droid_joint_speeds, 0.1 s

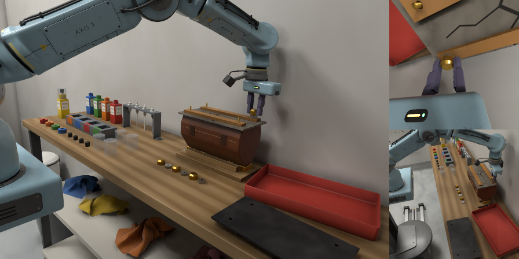R joints 28 55 13 56 -34 83 -33, 680 -251 187, 0 1 -100, 12 99 1, 23. Torso joints 541. Base. Camera -27 -654 350, 72 63 -28, 67 -74 5

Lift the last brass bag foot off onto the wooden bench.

[0.18, 0.00, 0.34, 0.09, -0.29, -0.01, -1.84, 1.00, 0.000, 0.000, 0.000, 0.00]
